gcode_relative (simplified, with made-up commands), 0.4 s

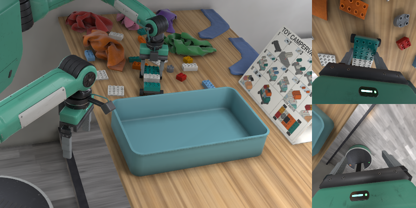R 505 -206 226, 0 0 -100, 0 -100 0, 110. L 522 495 49, 1 0 -100, 95 30 1, 63. Base. Camera 891 -1080 1025, -17 80 -57, 96 27 10

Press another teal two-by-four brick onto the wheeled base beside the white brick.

T1 G91 G1 X0.5 Y1.4 Z0.0
T2 G91 G1 X0.7 Y1.3 Z7.0 A0.0 B0.2 C0.0 S77.5
